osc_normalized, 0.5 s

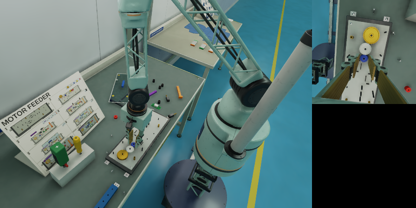R 419 287 862, 0 0 -100, 100 1 0, 32. Base. Camera 119 810 1705, 28 -68 -68, -86 -49 13

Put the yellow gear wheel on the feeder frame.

[-0.003, -0.003, 0.204, 0.000, 0.000, 0.000, 0.64, 0.000, 0.000, 0.000]
